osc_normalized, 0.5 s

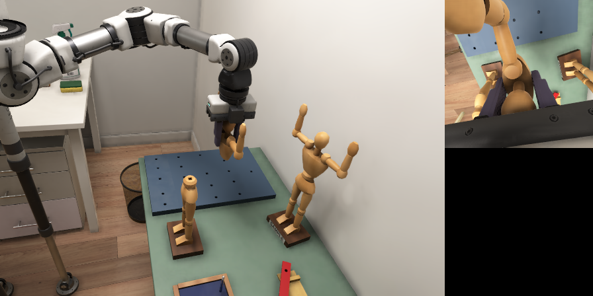R 744 -45 1022, 1 0 -100, 99 17 1, 39. Base. Camera 600 -674 1457, 17 80 -58, 99 -13 11

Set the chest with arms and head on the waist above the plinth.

[-0.451, -0.506, 0.229, 0.000, 0.000, 0.000, 0.47, 0.000, 0.000, 0.000]
